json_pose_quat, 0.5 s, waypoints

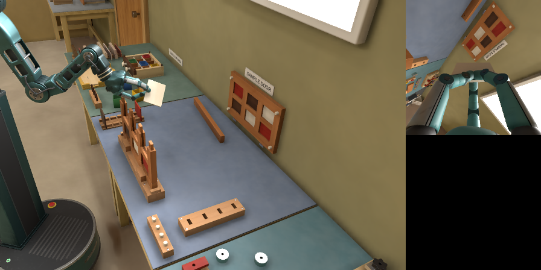R 586 120 322, 87 33 -37, 22 41 89, 1, tips 0 -5 151, 6 3 150, -12 7 152. Base. Camera 1018 -998 939, -14 81 -57, 98 20 4
{"arm": {"position": [0.586, 0.120, 0.322], "rotation": [0.388, 0.359, 0.745, 0.408], "gripper": 0.001, "thumb": [0.000, -0.005, 0.151], "index": [0.006, 0.003, 0.150], "middle": [-0.012, 0.007, 0.152]}, "base": [0.000, 0.000, 0.000]}

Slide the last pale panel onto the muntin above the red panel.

{"arm": {"position": [0.624, 0.017, 0.336], "rotation": [0.301, 0.132, 0.922, 0.207], "gripper": 0.026, "thumb": [0.000, 0.017, 0.135], "index": [-0.021, -0.012, 0.125], "middle": [0.021, -0.011, 0.126]}, "base": [-0.001, 0.000, 0.000]}
